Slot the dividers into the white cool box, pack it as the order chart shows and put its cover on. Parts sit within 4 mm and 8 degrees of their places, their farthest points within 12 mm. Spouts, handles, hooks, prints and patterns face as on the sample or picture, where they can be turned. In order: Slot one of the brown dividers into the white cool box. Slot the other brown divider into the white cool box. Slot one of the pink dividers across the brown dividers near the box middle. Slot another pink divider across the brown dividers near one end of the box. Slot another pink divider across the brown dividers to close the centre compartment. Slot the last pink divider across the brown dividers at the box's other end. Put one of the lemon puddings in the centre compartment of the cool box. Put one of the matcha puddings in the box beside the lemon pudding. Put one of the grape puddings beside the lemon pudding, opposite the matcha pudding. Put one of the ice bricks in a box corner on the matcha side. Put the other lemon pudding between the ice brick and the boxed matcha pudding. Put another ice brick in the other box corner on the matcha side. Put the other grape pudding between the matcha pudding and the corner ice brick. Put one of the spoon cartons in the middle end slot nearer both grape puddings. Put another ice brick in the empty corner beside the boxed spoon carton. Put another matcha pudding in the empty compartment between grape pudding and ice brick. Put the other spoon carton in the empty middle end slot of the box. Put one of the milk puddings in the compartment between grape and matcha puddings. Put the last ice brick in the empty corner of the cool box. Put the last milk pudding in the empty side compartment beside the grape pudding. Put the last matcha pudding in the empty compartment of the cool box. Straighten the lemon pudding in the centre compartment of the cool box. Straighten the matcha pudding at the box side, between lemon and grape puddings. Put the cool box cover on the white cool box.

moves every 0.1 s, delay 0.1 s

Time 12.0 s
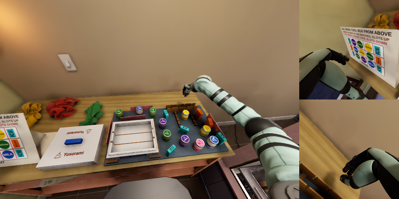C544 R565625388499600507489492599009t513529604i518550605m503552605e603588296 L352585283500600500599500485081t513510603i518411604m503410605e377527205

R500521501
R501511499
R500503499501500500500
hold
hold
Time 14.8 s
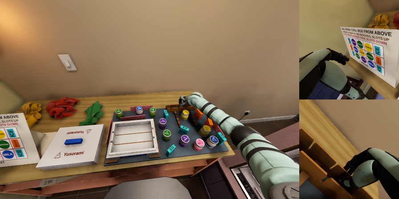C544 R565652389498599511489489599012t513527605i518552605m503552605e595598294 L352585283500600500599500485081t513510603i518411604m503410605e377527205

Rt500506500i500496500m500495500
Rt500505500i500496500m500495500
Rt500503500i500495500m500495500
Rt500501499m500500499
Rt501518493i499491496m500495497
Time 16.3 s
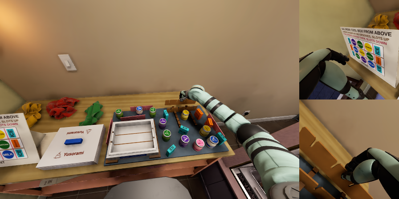C544 R561635387500599511488489599000t513536604i518545605m504545606e600594294 L352585283500600500599500485081t513510603i518411604m503410605e376527205

R460487473
R458495471
R458498471
R459499471
R459499472
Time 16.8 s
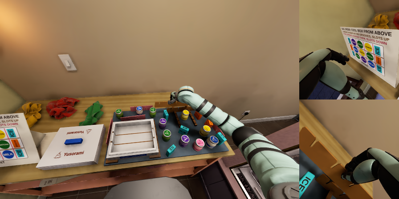C544 R539629372500599511489489599000t513536604i518545605m504545606e596599293 L352585283500600500599500485081t513510603i518411604m503410605e377527205

R459499472e478511504
R458499471e476510504
R458499471
R459498472
R459499472
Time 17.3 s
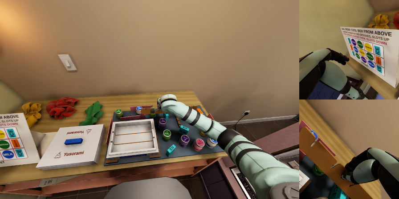C544 R516629356500599511488489599000t513536604i518545605m504545606e583606295 L352585283500600500599500485081t513510603i518411604m503410605e377527205

R459499471
R459498471
R459499471e462508497
R459499471e462506496
R461499473e463505493
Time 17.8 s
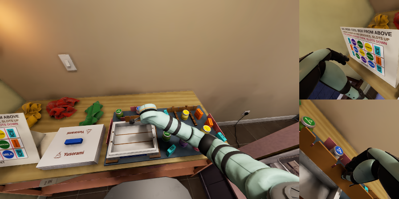C544 R493629341500599510488490599000t513536604i518545605m504545606e563612293 L352585283500600500599500485081t513510603i518411604m503410605e377527205

R465500476500499499500e466503492
R474504481e475502493
R486510489500500499500e487501496
R496509496
R500504498500500500500
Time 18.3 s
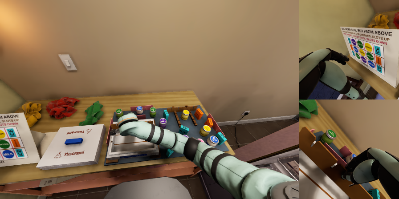C544 R476632330503599511488490599000t513536604i518545605m504545606e548614289 L352585283500600500599500485081t513510603i518411604m503410605e377527206

R502500499
hold
hold
R501499498502499498500
R502501498504498497500
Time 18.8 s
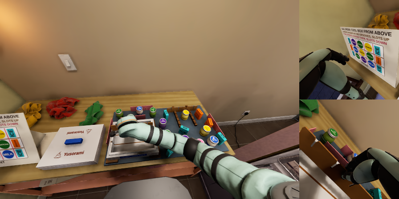C544 R476633330503599511488490599000t513536604i518545605m504545606e548614289 L352585283500600500599500485081t513510603i518411604m503410605e377527205

R502503498503499498500
R501503499t506536476i498476485m500485490
R501504499
R501504499
R500502499
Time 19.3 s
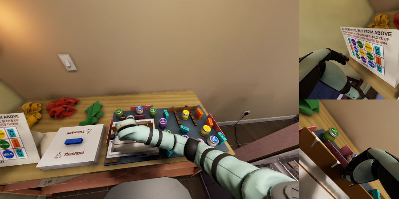C544 R476635329506599515486486598000t513536604i518545605m504545605e549614289 L352585283500600500599500485081t513510603i518411604m503410605e377527205

R500500499
R501500499500500502500
R502502499500500503500
R503502500500500503500
R502502500
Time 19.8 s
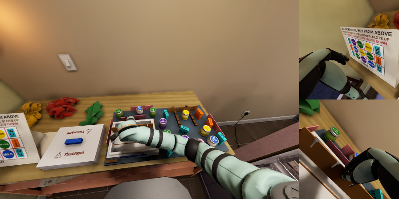C544 R476637329503599514486486598000t513536604i518545605m504545605e550615289 L352585283500600500599500485081t513510603i518411604m503410605e377527206

R502504499500500501500
R502507499
R502509499
R501511499
R502512500e503498503
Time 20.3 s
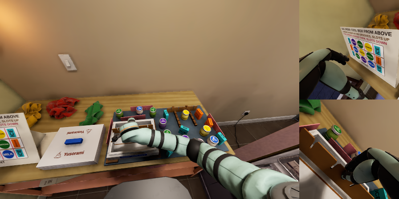C544 R476641329501599514486486598000t513536604i518545605m504545605e552615289 L352585283500600500599500485081t513510603i518411604m503410605e377527205

R503513499
R503516500t506537475i498476486m501486493
R503518501
R503519501
R503519502
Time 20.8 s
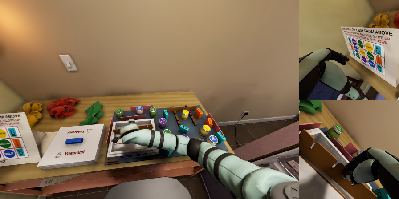C543 R476643330501599516486484598000t513538604i518546605m502546605e552615291 L352585284500600501599500485081t513510603i518411604m503410605e377528207

R503519502
hold
hold
R504513502498500502500
R504507501498500504500
R504501502499500503500
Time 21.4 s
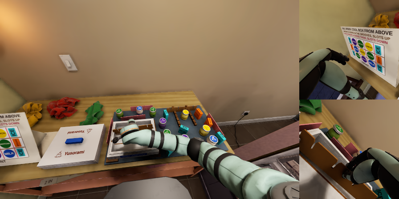C543 R476643330499599516486484598000t513538603i518547605m502547605e553615291 L352585284500600501599500485081t513510603i518411604m503410605e377528207

R503496501
R503493500
R503490500
R502491499
R501494499
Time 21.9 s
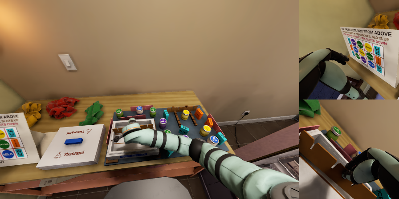C544 R477640329497599515487485598000t513538604i518547605m502546606e555615289 L352585283500600500599500485081t513510603i518411604m503410605e377527205

hold
R500498499
hold
hold
hold
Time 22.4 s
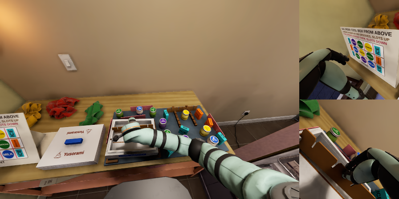C544 R476639329497599515487485598000t513538604i518547605m502546606e554615289 L352585283500600500599500485081t513510603i518411604m503410605e377527205

R503500498499499500500e502498503
R504501498499498499500e504497503
R502502498500499498500e500498501
R500502498500500497500
R498502499500500497500
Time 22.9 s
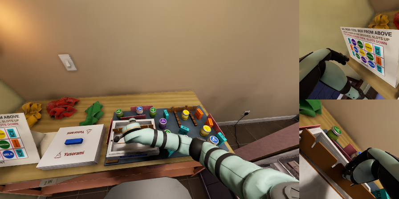C543 R477640329499599514485486598000t513538604i518547605m502546606e555615290 L352585283500600500599500485081t513510603i518411604m503410605e377527205

R498502499501500497500
R499502499501500497500
R499502499500500498500
hold
R501499499
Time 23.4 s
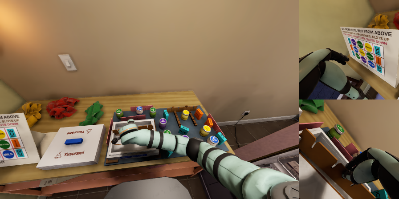C544 R476642329504599515484486598000t513538604i518547605m502546606e552615289 L352586283500600500599500485081t513510603i518411604m503410605e377527206

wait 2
Rt502520490i499486494m502492496
Rt501500500i500499500m500499500
Rt500499500i500501500m500501500
Rt500499500i500502500m499502500
Rt500499499i500502499m500502499
Rt500498499i500502499m500503499
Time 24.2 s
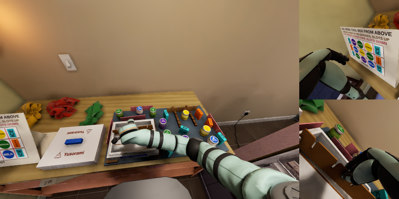C543 R476642329504599515484486598001t513535604i518549606m502549606e552615289 L352586283500600500599500485081t513510603i518411604m503410605e377527206

Rt500490500i500508500m500506500
Rt500490501i500506500m501505500
Ri500503500m501503500
Ri500499500
R504497499t500499500
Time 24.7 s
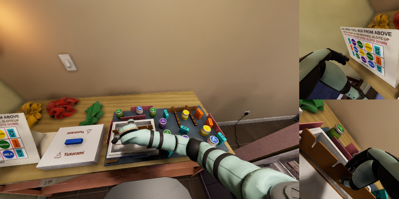C543 R476642329504599515484486598016t513525604i518555605m503554606e552615289 L352586283500600500599500485081t513510603i518411604m503410605e377527206

R509496500
R516495501
R525495502500501500500
R531496503e524502500
R533496504500501499500e526500501
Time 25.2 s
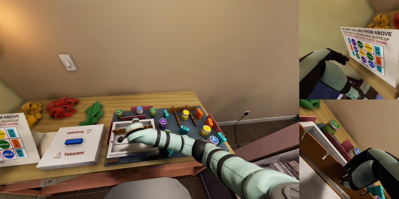C544 R484641330504599515485486598016t513525604i518554605m503554605e558616289 L352586283500600500599500485081t513510603i518411604m503410605e377527206

R532496504500502499500e525500499
R529496503
R523497502
R516500501
R510501500
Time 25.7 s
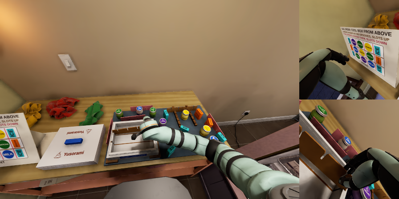C544 R499639332504599515486486598016t513525604i518554605m503554605e571616288 L352585283500600500599500485081t513510603i518411604m503410605e377527205

hold
hold
hold
Rt500504500i500495500m500494500
hold
Rt500504500i500495500m500494500
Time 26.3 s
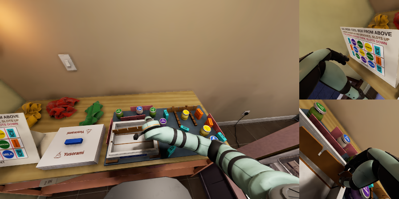C544 R500640332505599515486486598012t513527604i518552605m503551606e574616288 L352585283500600500599500485081t513510603i518411604m503410605e377527205

Rt500504500i500495500m500494500
Rt500504500i500495500m500494500
Rt500504500i500494500m500495499
Rt500504500i500495500m501499499
Rt500501500i500498499m501497499
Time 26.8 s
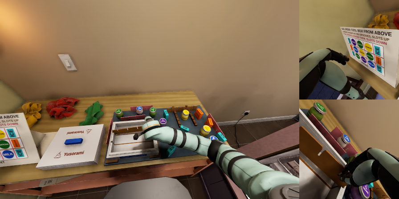C544 R500640332505599515486486598001t513532605i518545606m503545606e574615288 L352585283500600500599500485081t513510603i518411604m503410605e377527205

Rt501515494i499489495m501493497
Rt503528485i498481489m501488494
Rt506537476i497475484m501485491
hold
Rm499485491
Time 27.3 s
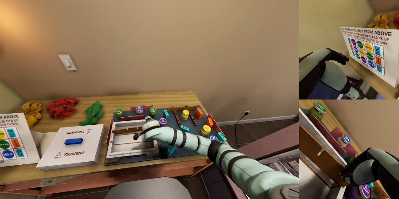C544 R500640332505599515486486598000t513534604i518543605m505543605e574616288 L352585283500600500599500485081t513510603i518411604m503410605e377527205

Ri497475485
hold
hold
R501501499
R500504500500500501500
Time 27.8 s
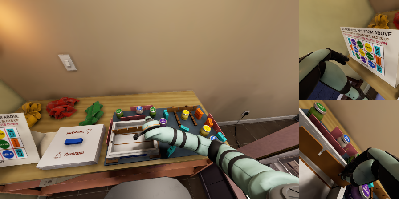C544 R500640332505599515486486598000t513534604i518543605m503543605e574615288 L352585283500600500599500485081t513510603i518411604m503410605e377527205

R500506500500500502500
R501505500500500502500
R501504499500500502500
R501503498500500502500
R501502499500500502500
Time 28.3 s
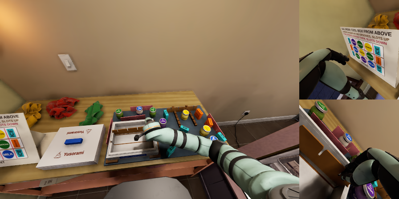C544 R500643332502599515486486598000t513534604i518543605m503543606e575615287 L352585283500600500599500485081t513510603i518411604m503410605e377527205

R501501501499500502500
R501501500
R501501498500500501500
hold
hold
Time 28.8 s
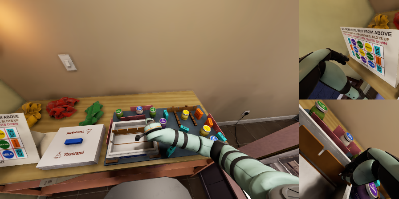C544 R500645332499599514487486598000t513534604i518543605m503543606e576615287 L352585283500600500599500485081t513510603i518411604m503410605e377527205

hold
R501501499
R501504499e502498502
R501506499500500501500
R501506499
R500504499
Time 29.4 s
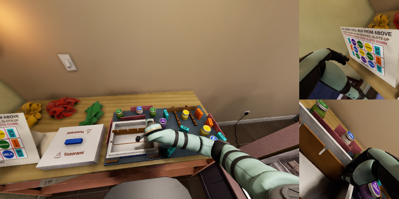C544 R500647332499599514487486598000t513534604i518543605m503543606e577615287 L352585283500600500599500485081t513510603i518411604m503410605e377527205

R500503499
hold
hold
hold
hold
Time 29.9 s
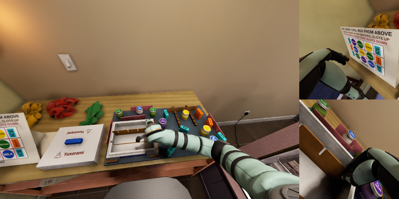C543 R500648332498599514487486598000t513534604i518543605m503543606e578615287 L352585283500600500599500485081t513510603i518411604m503410605e377527206

R501499499t504528485i498480489m502489494
Rt501510496i499493497m501496498
Rt500499500i500501500m501500500
R501499499m501501500
Rt501499500i500502500m500502500
Rt500499500i500502500m500502500
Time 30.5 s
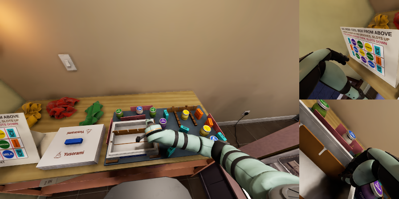C544 R500648332498599514487486598000t512532604i518545606m502544606e578615287 L352585283500600500599500485081t513510603i518411604m503410605e377527206

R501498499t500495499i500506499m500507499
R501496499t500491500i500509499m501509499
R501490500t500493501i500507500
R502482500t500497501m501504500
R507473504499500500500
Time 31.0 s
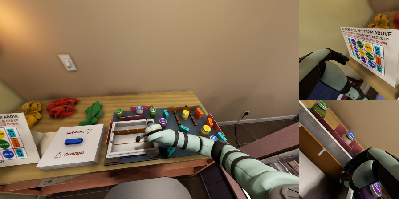C544 R500646332498599514487486598015t513525604i518553605m503553605e577615287 L352585283500600500599500485081t513510603i518411604m503410605e377527205

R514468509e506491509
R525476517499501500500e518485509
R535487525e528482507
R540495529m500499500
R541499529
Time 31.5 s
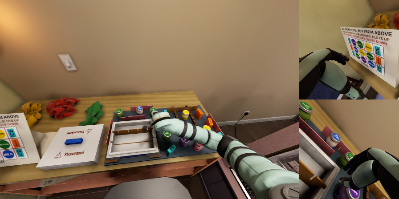C544 R511635340498599512488488598017t513525605i518554605m503554605e585609290 L352585283500600500599500485081t513510603i518411604m503410605e377527206

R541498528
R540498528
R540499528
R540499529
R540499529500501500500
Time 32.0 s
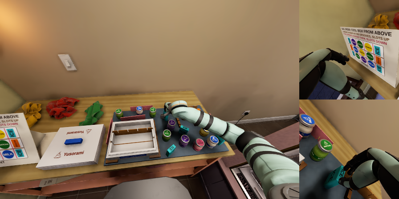C544 R532634356498599512487488598016t513525605i518554605m503553605e600600290 L352585283500600500599500485081t513510603i518411604m503410605e377527205

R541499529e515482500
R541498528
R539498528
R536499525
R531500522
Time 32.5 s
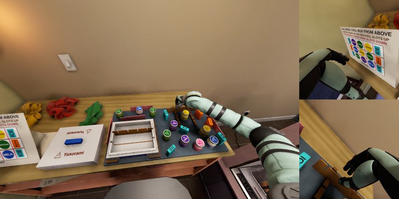C544 R554635373498599511488488599016t513525605i518554605m503553605e607591290 L352585283500600500599500485081t513510603i518411604m503410605e376527205

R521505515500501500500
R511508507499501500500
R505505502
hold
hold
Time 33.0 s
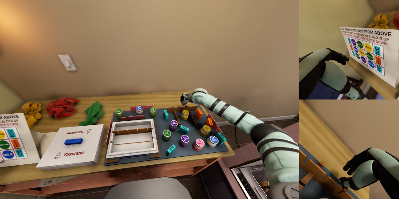C544 R564638381498599510489489599016t513525605i518554605m503553605e607589291 L352585283500600500599500485081t513510603i518411604m503410605e376527205

hold
R502505499
R504512500
R506518501500499499500
R506523501
